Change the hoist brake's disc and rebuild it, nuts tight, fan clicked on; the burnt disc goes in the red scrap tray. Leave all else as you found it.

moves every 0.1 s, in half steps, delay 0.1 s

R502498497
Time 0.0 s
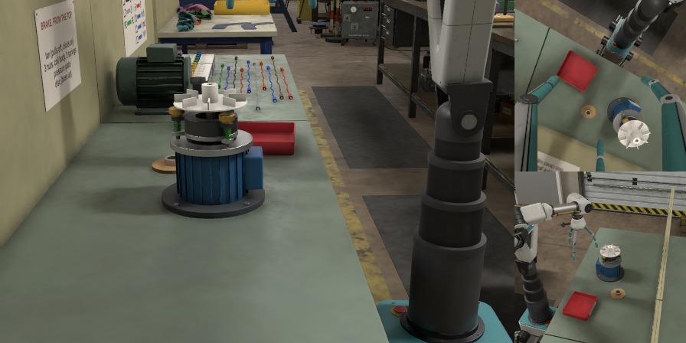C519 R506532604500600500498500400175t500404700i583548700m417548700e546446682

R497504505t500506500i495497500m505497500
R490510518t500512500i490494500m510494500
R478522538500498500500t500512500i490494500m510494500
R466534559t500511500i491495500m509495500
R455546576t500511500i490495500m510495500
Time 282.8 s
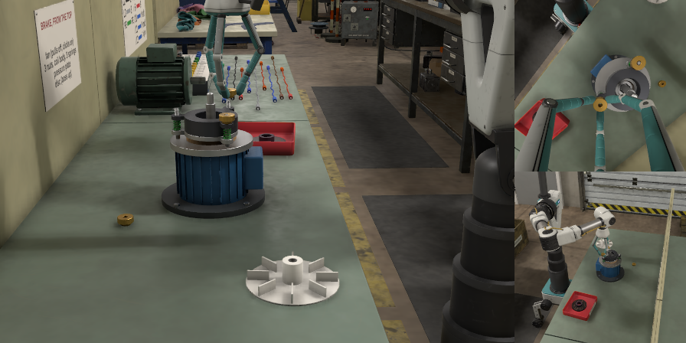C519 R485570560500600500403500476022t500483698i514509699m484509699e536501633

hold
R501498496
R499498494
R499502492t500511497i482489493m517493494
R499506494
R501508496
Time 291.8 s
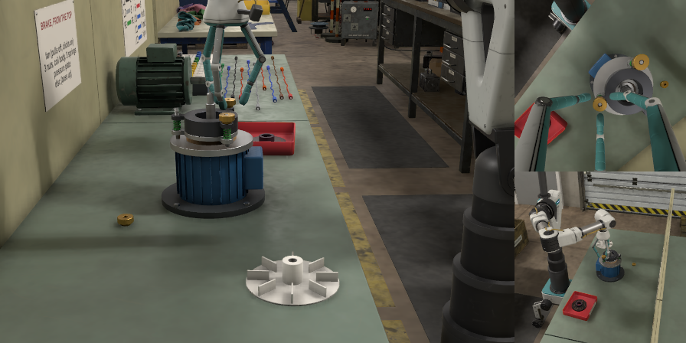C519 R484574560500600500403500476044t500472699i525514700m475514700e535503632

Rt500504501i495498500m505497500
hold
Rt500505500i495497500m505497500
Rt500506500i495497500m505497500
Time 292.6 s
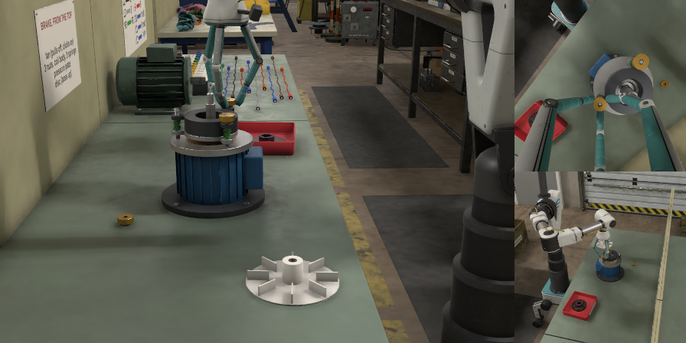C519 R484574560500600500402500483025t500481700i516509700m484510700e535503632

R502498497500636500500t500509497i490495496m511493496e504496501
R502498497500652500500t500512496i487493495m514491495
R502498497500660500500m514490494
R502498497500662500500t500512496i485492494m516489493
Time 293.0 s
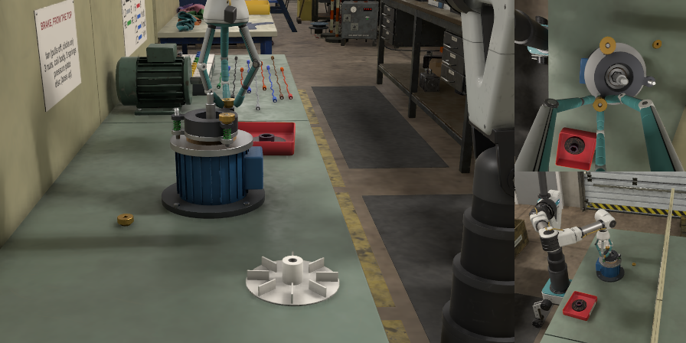C519 R484574560500600500418500557022t500483699i515509700m484510700e535502632

R501498498500662500500t500513496i484491493m518488493e506490502
R502496497500662500500t500514496i483490493
R504496498500662500500m518488492
R504496498500664500500e506490502
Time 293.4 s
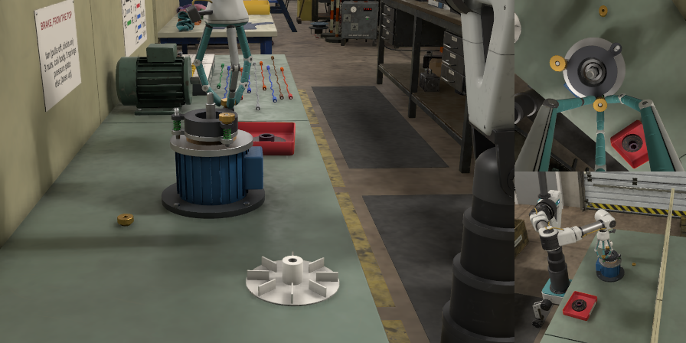C519 R484574560500600500493500600022t500483699i515509699m485510700e535501632

R504496498500664500500m517488493
R502496497500664500500
R502498497500662500500
R502496497500662500500e504490501
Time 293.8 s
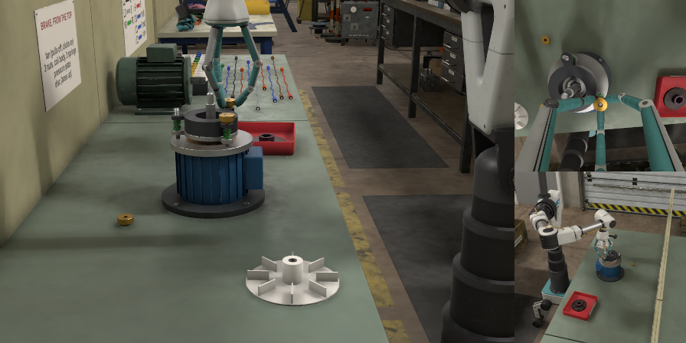C519 R484575560500600500574500568022t500483699i515508699m485510699e536499632

R502496497500662500500i482491493m517487493
R502496497500664500500
R502496497500664500500
R502496497500664500500e504490501
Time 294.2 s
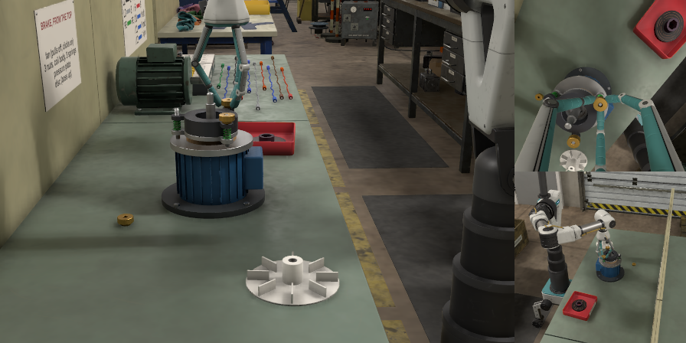C519 R484575560500600500599500485022t500483699i515508699m485509699e536498632

R502498497500662500500
R502496497500662500500
R502496497500664500500
R501496496500664500500e503492500
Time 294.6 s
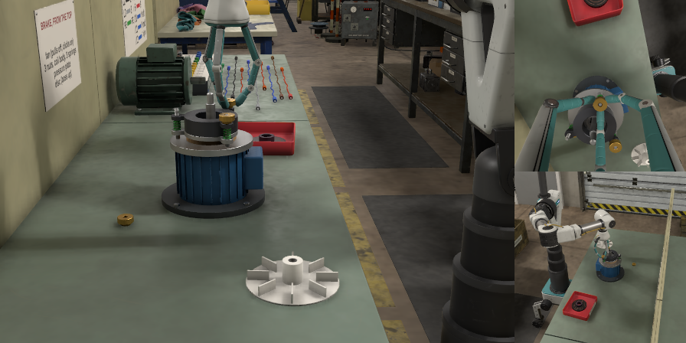C519 R484575560500600500550500413022t500483699i515508699m485509699e536496632

R501496496500664500500
R501496496500654500500i481492493
R502496497500614500500
hold
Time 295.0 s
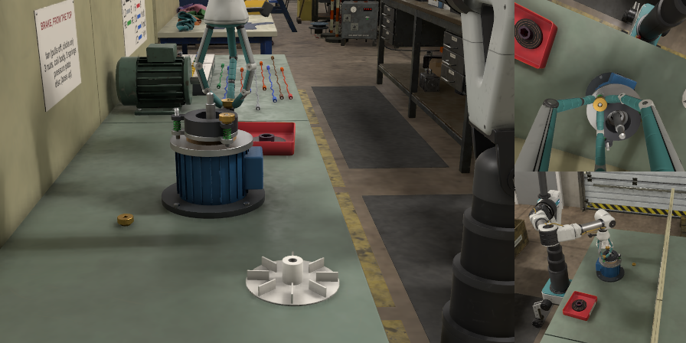C519 R484575560500600500469500405022t500483699i514509699m485509699e536495631

hold
hold
hold
hold
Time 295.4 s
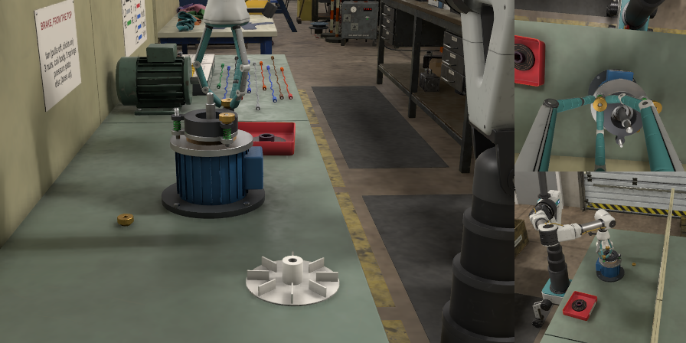C519 R484575560500600500458500409022t500483699i514509699m484509699e536495631

Rt500507498i491496497m509494497
R501496498500492500500t500499500i500500501m500500501
R501498498500450500500i501500500m499500500e503502502
R501498498500402500500t500499500i501501500m499501500
R501498498500364500500t500499500i501501499m499501499
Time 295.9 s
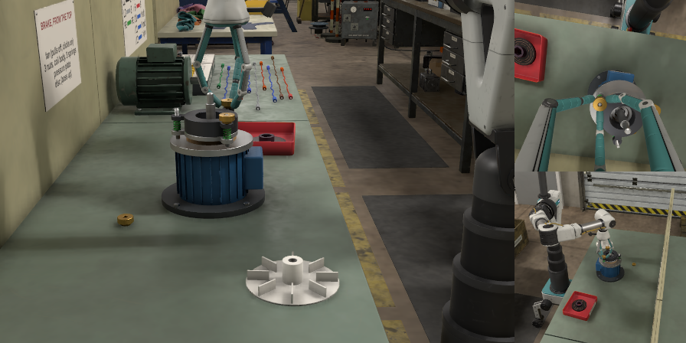C519 R484574560500600500479500402026t500480700i516510700m483509700e536495631

R501498498500348500500t500498500i502501500m498502500e502510504
R501498498500340500500t500492500i508504500m493504500
R502498497500338500500t500492500
R504498498500338500500
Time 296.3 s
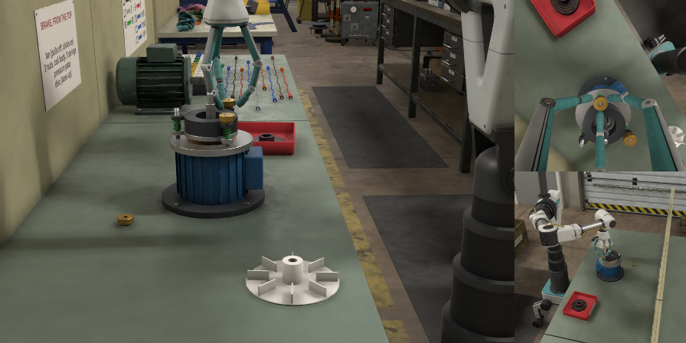C519 R484575560500600500560500420040t500473700i523514700m478512700e536496632

R502498497500338500500m497503500e502510504
R502498497502338501500m499501500
R502498497502336501500
R502498497500336500500
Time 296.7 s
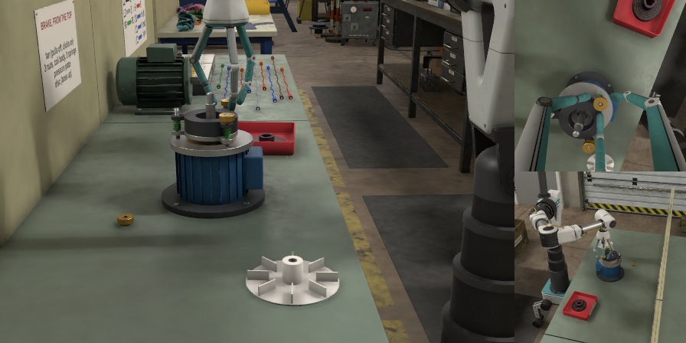C519 R484575560500600500600500497044t500472700i524515700m475514700e536498632

R503498500500336500500e507508507
R503496500500338500500
R503496500500338500500
R502496497500338500500
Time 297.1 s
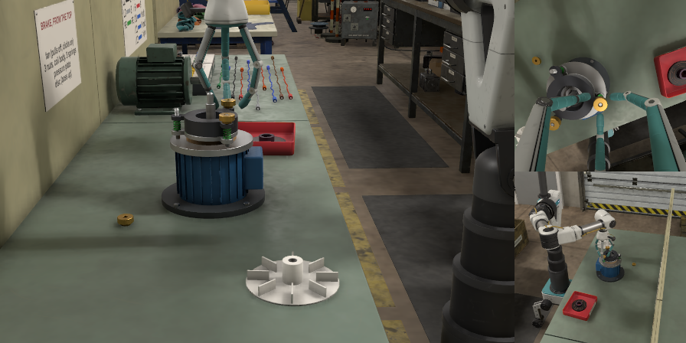C519 R484574560500600500565500576044t500472700i524515700m475514700e536499632

R502498497500336500500e502512504
R502498497500336500500
R502498497500336500500
R501498498500338500500e504510505
